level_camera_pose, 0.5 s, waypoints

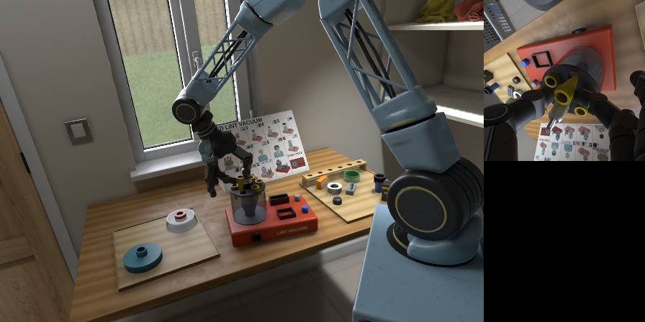R -59 460 941, 39 91 16, -92 36 16, 24, tips 0 -26 175, 30 95 176, 0 22 178, -30 95 176. Base. Camera 699, -4 40 92, 99 10 0
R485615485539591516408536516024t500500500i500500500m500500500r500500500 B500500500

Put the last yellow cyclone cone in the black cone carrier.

R486616486539591515408537516009t500507498i500501500m500491497r500501500
